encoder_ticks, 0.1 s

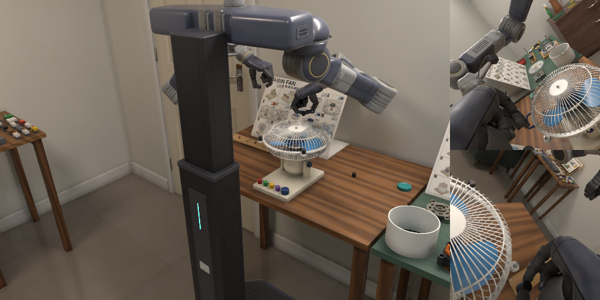R joints 18 62 -75 71 98 -82 -75, 430 29 214, -3 6 -100, -53 85 7, 3, tips 18 33 106, 18 58 108, 7 45 63, -10 43 56, -22 42 51. L joints 74 49 -69 109 102 -92 -56, 361 166 316, 1 -29 -96, -4 95 -29, 14, tips 17 -26 107, 17 -67 108, 7 -43 74, -10 -40 66, -21 -39 59. Torso joints 712. Base. Camera -843 -822 811, 63 64 -44, 69 -72 -6
2250,2751,1190,2860,3160,1119,1195,3,18,33,106,18,58,108,7,45,63,-10,43,56,-22,42,51,2888,2600,1267,3288,3210,1000,1408,14,17,-26,107,17,-67,108,7,-43,74,-10,-40,66,-21,-39,59,712,0,0,2048

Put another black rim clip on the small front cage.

2193,2751,1197,2856,3164,1114,1191,0,17,36,104,19,53,105,7,45,64,-10,43,56,-21,41,51,2888,2600,1267,3288,3210,1000,1408,14,18,-26,107,17,-67,108,7,-43,74,-10,-40,66,-21,-38,59,712,0,0,2048
